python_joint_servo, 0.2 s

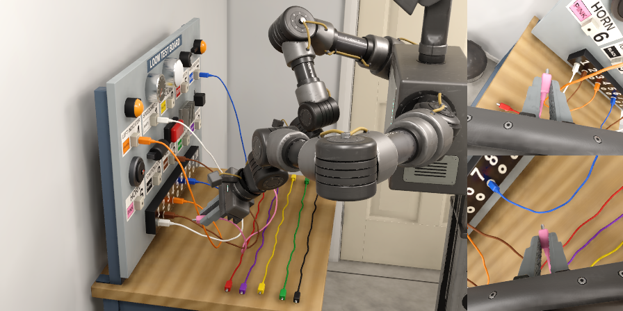R joints 114 -20 -130 124 -75 -22 89, 469 -64 120, 62 -18 -76, -52 -82 -23, 13. L joints 111 66 -118 131 -45 -30 -14, 534 333 192, 67 -19 -71, 20 -88 43, 13. Torso joints 736. Base. Camera 255 1610 890, 16 -91 -39, -99 -17 0
right.servo_j([1.988, -0.347, -2.261, 2.161, -1.313, -0.390, 1.562])
right.gripper.move(0.013)
left.servo_j([1.942, 1.155, -2.055, 2.280, -0.782, -0.516, -0.251])
left.gripper.move(0.013)
torso.move(0.736)
base.move(0.000, 0.000, 0.000)

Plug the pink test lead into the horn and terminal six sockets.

right.servo_j([1.971, -0.255, -2.259, 2.144, -1.202, -0.625, 1.239])
right.gripper.move(0.000)
left.servo_j([1.868, 1.173, -2.047, 2.056, -0.520, -0.267, -0.615])
left.gripper.move(0.000)
torso.move(0.733)
base.move(0.000, 0.000, 0.001)
